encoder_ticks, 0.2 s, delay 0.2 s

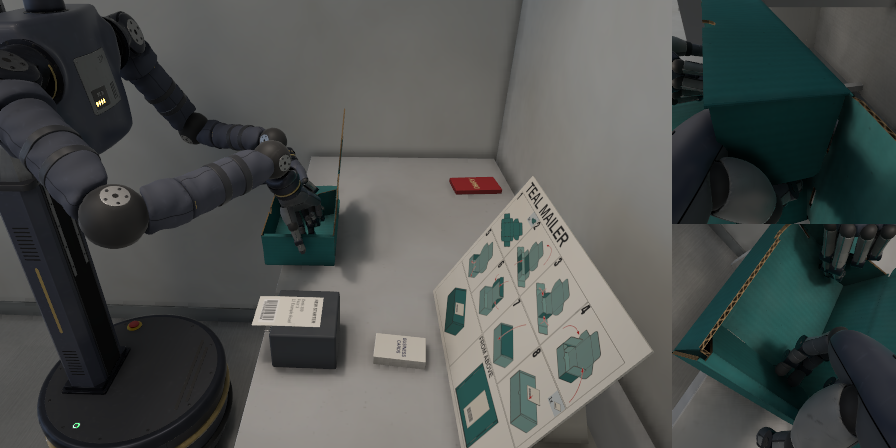R joints 58 36 -73 95 62 -64 -35, 548 -122 806, 26 -31 -91, 12 95 -29, 48, tips 15 18 125, 24 83 125, 6 81 126, -10 40 66, -21 39 60. L joints 17 28 -33 98 55 -42 -88, 562 88 774, 74 -8 -66, 10 99 -1, 0, tips 18 -42 122, 22 -55 126, 5 -50 123, -10 -43 56, -22 -41 51. Torso joints 670. Base. Camera 663 -1011 1380, -4 86 -51, 100 4 -1
2711,2460,1218,3128,2754,1318,1645,48,15,18,125,24,83,125,6,81,126,-10,40,66,-21,39,60,2245,2362,1668,3162,2676,1567,1045,0,18,-42,122,22,-55,126,5,-50,123,-10,-43,56,-22,-41,51,670,0,0,2048

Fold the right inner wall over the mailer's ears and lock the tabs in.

2715,2438,1193,3120,2693,1290,1684,42,15,25,125,24,82,126,6,79,125,-10,40,65,-21,39,60,2245,2359,1661,3140,2689,1578,1024,0,21,-72,105,19,-33,116,5,-38,116,-10,-43,56,-21,-41,51,669,0,0,2048
